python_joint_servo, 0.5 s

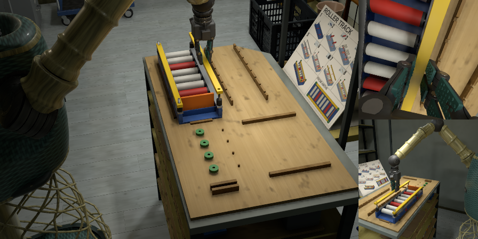R joints 137 4 33 96 -32 -52 -30, 750 20 132, 1 0 -100, 96 -27 0, 19. Torso joints 629. Base. Camera 11 -1339 989, 33 73 -60, 89 -45 -5
arm.servo_j([2.388, 0.073, 0.570, 1.671, -0.559, -0.902, -0.530])
arm.gripper.move(0.019)
torso.move(0.629)
base.move(0.000, 0.000, 0.000)

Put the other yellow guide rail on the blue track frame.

arm.servo_j([2.376, 0.067, 0.563, 1.675, -0.564, -0.883, -0.525])
arm.gripper.move(0.000)
